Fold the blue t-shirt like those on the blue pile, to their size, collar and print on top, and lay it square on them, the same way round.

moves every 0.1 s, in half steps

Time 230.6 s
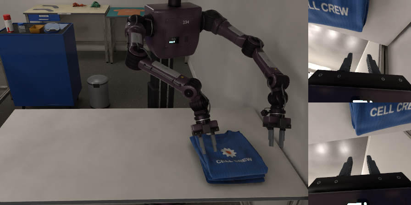C530 R563692477522580445598483513038e481608542 L638692488493581441598517512038e631614601

hold
hold
hold
R500498516502498501500 L491496516502502496500
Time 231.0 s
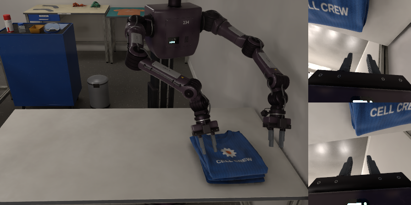C530 R563692477522580445598483513038e481609542 L638692487493581441598517512038e631614601

R502500530505496503500 L487498529505504496500
R502502542506494506500 L483502541507506495500
R503502549507492508497 L479504548510508494497
R504506556510490510500 L478506554512510495500
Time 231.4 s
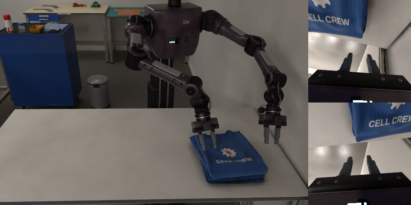C530 R564693485521584449598486517038e481609542 L635692495494584446599513508038e636614606

R505508562512488511500e518496501 L476508557515512494500
R505510566512486511500e522496501 L474510561515514492500
R506510569511486513497 L472510564516514491500
R504512573513484514500 L470512568516516491497
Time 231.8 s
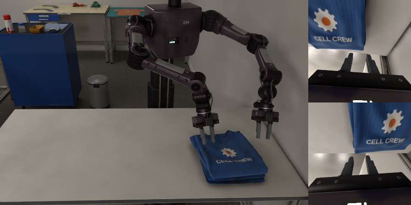C530 R566695499518589459596493526032e483608542 L630695508494590456600506500035e641613611

R503514574515484515497 L470514568519518490494
R504518573516484516500 L475520568520518488500e502488496
R503520570516482516500 L474520565519518490500e499490493
R502520567516482516500 L477520560521516491500
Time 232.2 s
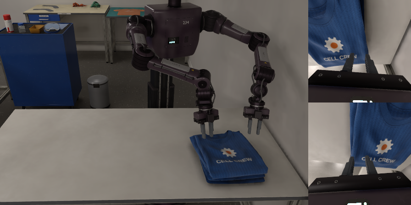C530 R567699515511595472593500538029e489610543 L624699523497595470599499486029e643611613

R502520563518482517496 L476522557522518489495
R501520557516482516500 L478520554520518488500
R502520551516484513500e539504512 L481520549519516490500
R500522546513488509500e533506511 L482522542515512494500
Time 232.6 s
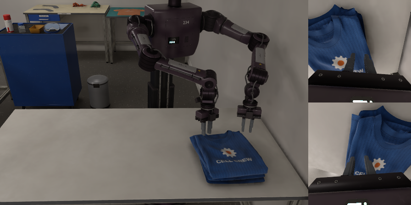C530 R569704528503599486586505550025e497611545 L620704534502599485596494473024e642612611

R501524539512490504500 L484524539512510499500
R502524535511492501500 L485526535511508501500
R501524532508494502500 L487524529509506500500
R499524527506494501500 L487524525509506500500
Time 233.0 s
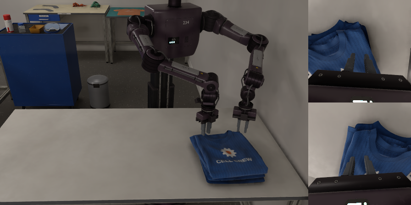C530 R569710536501600493583503556025e500614547 L617710542501600493594497467024e641614611

R499524522507494499500 L489522521507506499500
R499522518506496501500 L490520518506504501500
R499518515506496501500 L492518514506504501500
R498514512504496500500 L494514511504504500500
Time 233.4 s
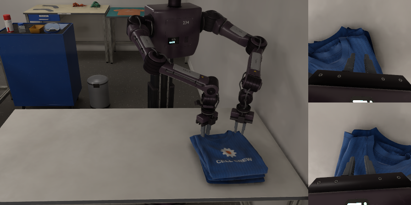C530 R570715540500600499580500559025e502617549 L616715545500600498593499463024e639616610

R498512508503498499500 L495512509503502499500
R497510505 L497510505
R498510504 L496510503
R498514504 L496514503
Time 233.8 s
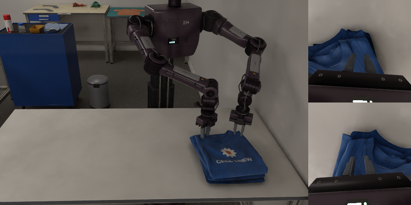C530 R570718541501600500580500560025e502619550 L615718546501600500592499462024e638617610

R496518503 L496518503
R496520503500500500500 L498518504
R498518504 L498518504
R498516504 L496516503
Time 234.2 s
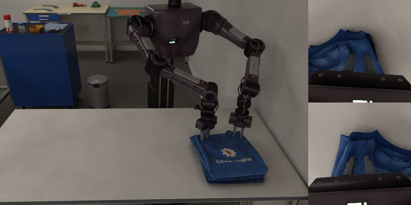C530 R570723541501600500580500560025e503621551 L615723547501600500593499462024e637619609

R498512504 L496512503
R497504501500500500500
R497500501
hold
hold
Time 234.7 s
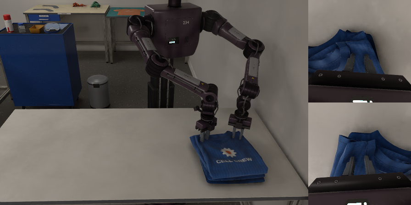C530 R570724541500600500580500560025e504622552 L615724547501600499592499462025e636620609

hold
hold
hold
L498500499
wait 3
R495498504 L498498504
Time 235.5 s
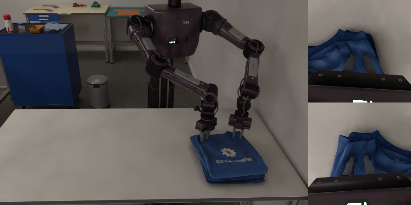C530 R570724541500600500580500560025e504622552 L615725546501600500592499462025e636620609

R496498507 L498498508
R495498509 L497498510
R494498511 L499500511
R494500511 L498500512
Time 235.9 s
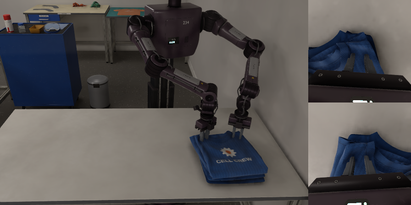C530 R570724542500600500580500560025e503622552 L615725548501600499593499462025e637620610

R496500512 L497498514
R495498513 L500498513
R495498513 L500500513
R495498513 L497500514
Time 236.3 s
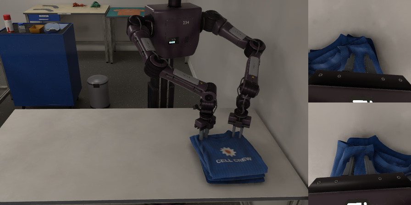C530 R569724545500600500580500560025e503623552 L616725550501600499592499462024e639620612

R493498512e503496499 L497498514e501494498
R493500512 L499498515
R495498513 L500498513
R495498513 L498500512
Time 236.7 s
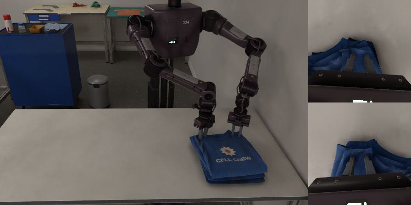C530 R569724547500600500580500560025e502622551 L616725553501600499593499462024e640619614

R495498509 L497498510
R495500509 L500498509
R496500507 L500498509
R497498505
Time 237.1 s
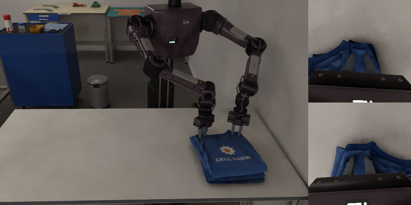C530 R568724549500600500580500560025e501623551 L616725555501600499592499462024e641619615

hold
hold
hold
R495500502500500500517 L499500502500500500518
hold
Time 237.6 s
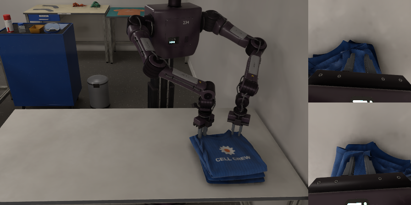C530 R568724549500600500580500560025e501623551 L616725555500600499593499462024e641619615

hold
hold
hold
hold
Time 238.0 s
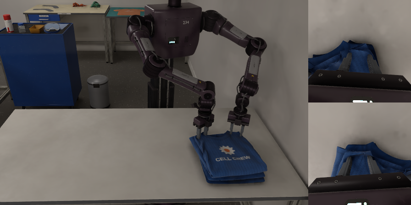C530 R568724549500600500580500560042e501623551 L616725555500600499593499462042e641619615

R497500501
R497502501500500500493 L497500501500500500493
hold
L496500503500500500493
R497498501500500500504
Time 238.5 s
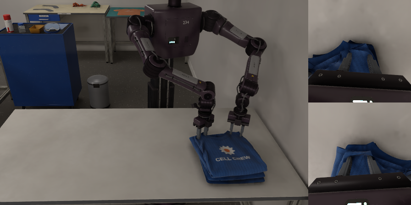C530 R568725549500600500580500560042e501623551 L616725555500600499593500462039e641619615

L499498502
L499498502500500500497
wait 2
R496500503500500500497
R496500503500500500509
hold
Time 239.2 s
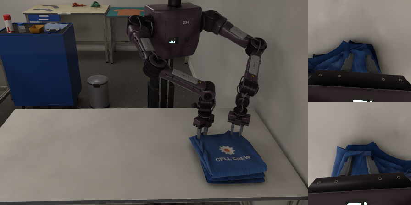C530 R568725549500600500580500560036e501623551 L616725555500600499593500462033e641619615

L497498501501500498503
hold
hold
hold
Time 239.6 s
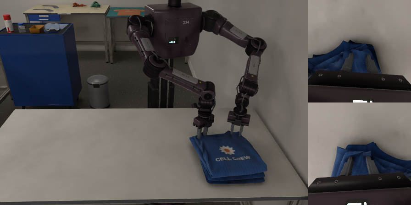C530 R568725549500600500580500560035e501623551 L616725555501600500593499462033e641619615

R499498502501500498493 L499500502500500500495
hold
hold
L496498503
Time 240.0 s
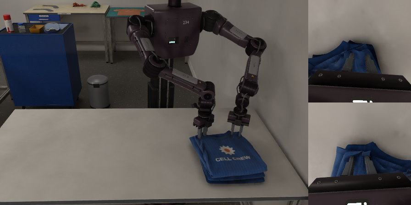C530 R568725549500600500580499560028e501623551 L616725555501600500593499462028e641619615

hold
hold
R497500501500500500493 L499500502500500500493
hold
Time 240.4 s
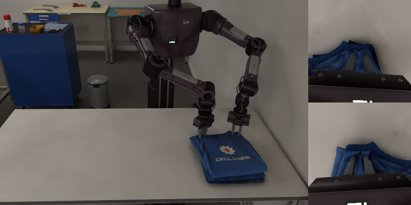C530 R568725549500600500580499560021e501623551 L616725555501600500592499462021e641619615

hold
L497498501
hold
hold
hold
R496498503
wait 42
R497500501500500500493 L498500504500500500493
hold
R497498501500500500493
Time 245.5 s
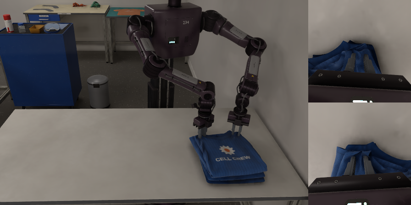C530 R568725549500600501580499560021e501623551 L616725555501600500593499462021e641619615

L497498501
hold
hold
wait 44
R496500503498500499494 L499500502500500500494
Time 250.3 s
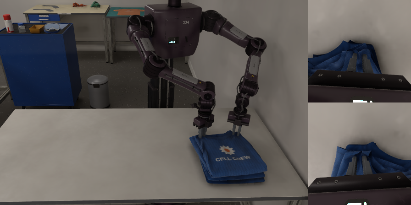C530 R568725549500600501580500560014e501623551 L616725555501600500593500462014e641619615

hold
R497498501500500500500
R499498502 L496498503
R499498502500500500504
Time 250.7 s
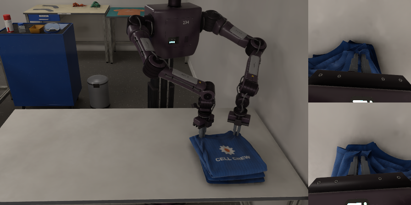C530 R568725549500600500580500560007e501623551 L616725555500600500593500462007e641619615

hold
R497500501500500500495 L499500502500500500495
hold
hold
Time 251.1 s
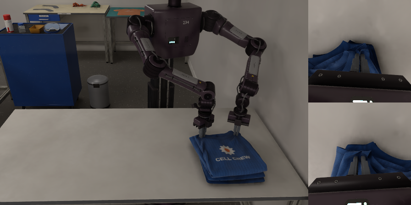C530 R568725549500600500580500560008e501623551 L616725555500600500592500462002e641619615

hold
hold
hold
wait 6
R496494503 L496494503
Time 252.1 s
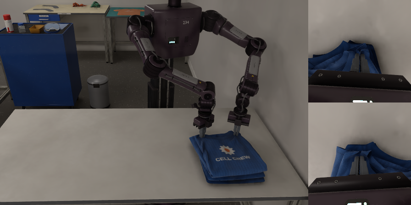C530 R568725549500600500580500560002e501623551 L616725555500600500592500462002e641619615

R496490503 L496492503
R496490503 L498490504
R497488505 L498488504
R496490507 L497488505
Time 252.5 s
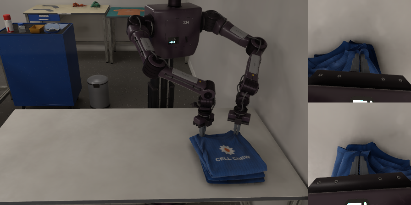C530 R568723550500600500580500560002e501622551 L616723555500600500592500462002e642619615

R496494507 L496490507
R495496509 L498494508
R496496512 L497496510
R495496513 L496496512
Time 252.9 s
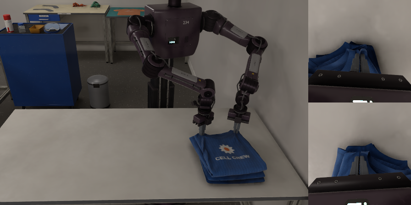C530 R568722551500600500580500560002e500622550 L616722557500600500592500462002e643618617

R495498513 L497496514
R494498515 L499498515
R493498517 L499498515
R494498515 L499498515
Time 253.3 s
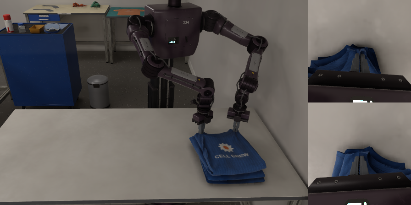C530 R567722554500600500580500560002e499623550 L616722560500600500593500462002e644618619

R494498515 L496498516
R495498513 L497498514
R494500511 L499498511
R496500507
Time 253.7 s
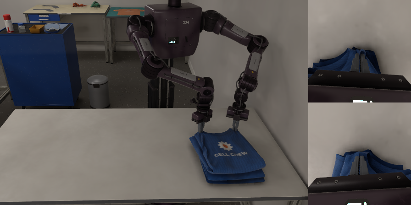C530 R567722557500600500580500560002e499623550 L616722562500600500592500462002e645618621

L498500504
R496498503
R496498503
hold
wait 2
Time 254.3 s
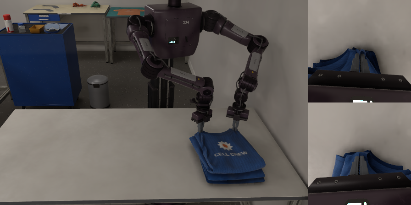C530 R567722557500600500580500560002e499623550 L616722562500600500592500462002e645618621

R497502501 L497500501
R497504501 L497504501
R497506501 L497508501
R497508501 L497508501
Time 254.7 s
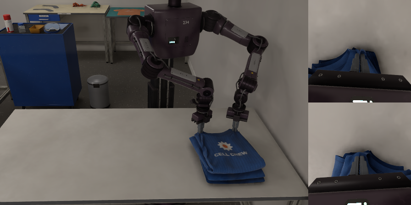C530 R567723557500600500580500560002e499624551 L616723562500600500593500462002e645618621

R497508501 L499508502
R497506501500500500512 L499506502498500499512
hold
hold
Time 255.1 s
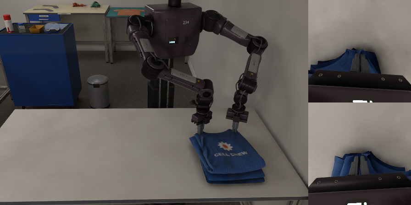C530 R567724557500600500580500560011e499625551 L616725562500600499592499462002e645619621

hold
hold
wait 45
R497498501500500500508 L497498501500500500508
L499498502
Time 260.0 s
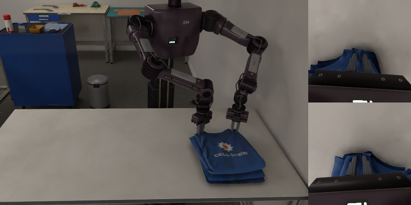C530 R567724557500600500580500560014e499625551 L616725562500600499592500462014e645619621

R496500500500500500516 L499500502500500500516
R495500502 L501500503
R495498502498500499524 L501498503501500498517
R495498502
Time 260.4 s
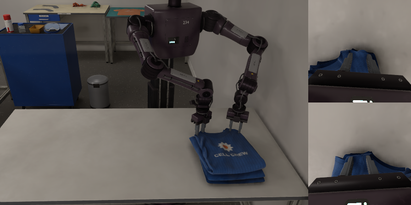C530 R566724557500600500580500560038e499625551 L616725562501600500592499462038e645619621

R496498500500500500507 L500498500500500500504
R496500500
R496498500
R495498502 L501498503
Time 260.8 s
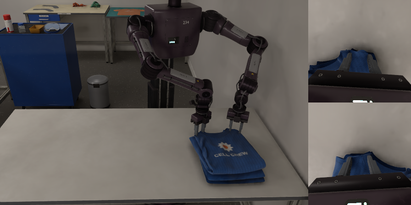C530 R566724557500600500580500560042e498625551 L617725562500600500592499462042e645619621

R495498502
hold
hold
hold
R497490501e502490496 L497488501
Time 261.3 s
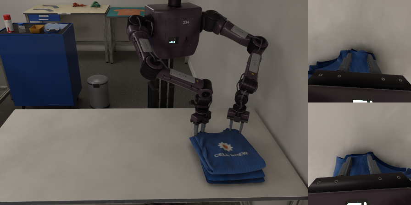C530 R565724557500600500580500560042e498625551 L617725562500600500593499462042e645619621

R497478501e501484494 L497478501
R497468501 L499468502
R498462504501500498508 L496462503500502500507
R496456503 L497456501
